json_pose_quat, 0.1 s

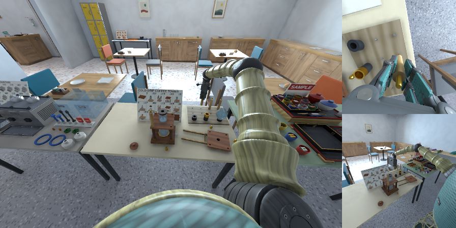R 842 -755 161, 1 -1 -100, 49 -87 1, 21. Base. Head -27 41. Camera 126 -40 772, 67 -34 -66, -45 -89 0
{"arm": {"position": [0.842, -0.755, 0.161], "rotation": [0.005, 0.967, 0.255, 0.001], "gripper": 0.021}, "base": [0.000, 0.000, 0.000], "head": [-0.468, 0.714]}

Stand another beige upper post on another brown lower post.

{"arm": {"position": [0.834, -0.737, 0.183], "gripper": 0.000}}
